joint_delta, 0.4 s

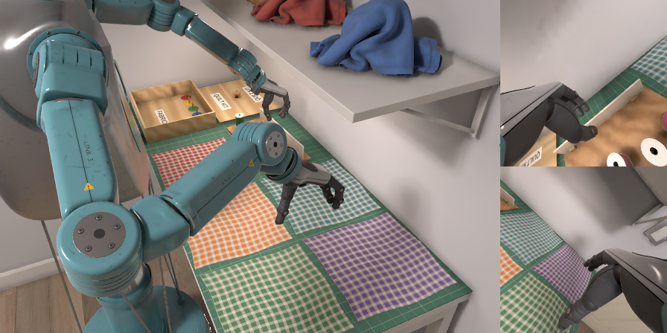R joints -22 67 17 127 50 -63 31, 383 -403 1030, 0 0 -100, 100 0 0, 96, tips 15 -12 123, 21 106 124, 4 106 125. L joints 79 22 -112 69 44 -44 79, 598 151 904, -1 0 -100, -100 -4 1, 32, tips 15 -24 124, 21 -70 125, 4 -70 125. Torso joints 420. Base. Camera 53 -920 1587, 31 74 -59, 91 -41 -4

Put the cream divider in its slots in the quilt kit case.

R500500500500500500500500 L469462504386532557442501t500500500i500500500m500500500
